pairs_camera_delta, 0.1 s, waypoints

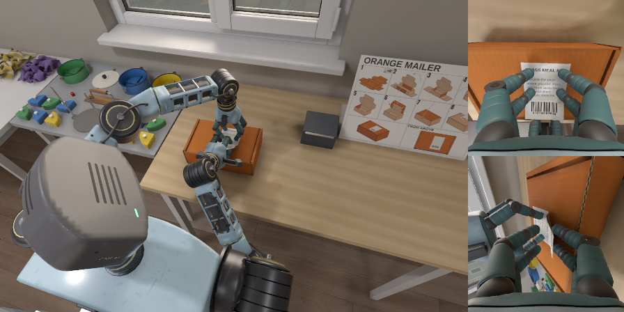R -33 -33 904, 26 -36 90, -8 92 39, 17, tips 18 -16 131, 19 17 131, -19 19 132, -19 -17 131. L -12 -84 956, 7 57 82, 96 17 -21, 35, tips 18 25 131, 19 -26 131, -19 -26 132, -19 25 131. Base. Camera 821, -7 -58 -81

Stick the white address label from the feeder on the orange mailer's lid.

R: position x=-1 y=+1 z=-2 rotation rx=-0.1 ry=-0.3 rz=-0.1 grip=+1 thumb thumb_x=+0 thumb_y=-1 thumb_z=+0 index index_x=+0 index_y=+1 index_z=+0 middle middle_x=+0 middle_y=-5 middle_z=-2 ring ring_x=+0 ring_y=+1 ring_z=+0 | L: position x=+0 y=+4 z=+7 rotation rx=-0.5 ry=-0.1 rz=+0.2 grip=+1 thumb thumb_x=+0 thumb_y=+1 thumb_z=+0 index index_x=+0 index_y=+0 index_z=+0 middle middle_x=+0 middle_y=+1 middle_z=-1 ring ring_x=+0 ring_y=+0 ring_z=+0 | base forward=+0 left=+0 turn_left=+0.0
